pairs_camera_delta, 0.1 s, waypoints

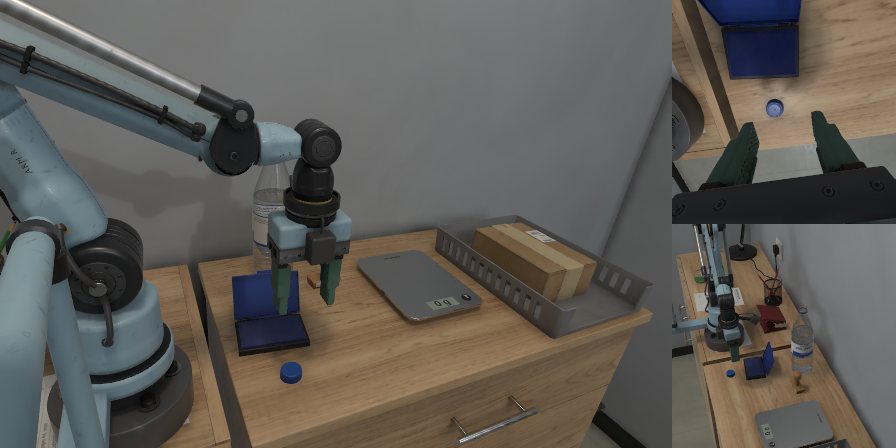R -43 100 566, -9 90 43, 90 -11 43, 58. Camera 450, 8 -91 -42

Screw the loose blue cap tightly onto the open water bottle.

position x=-7 y=+29 z=+3 rotation rx=+0.3 ry=-6.8 rz=-3.6
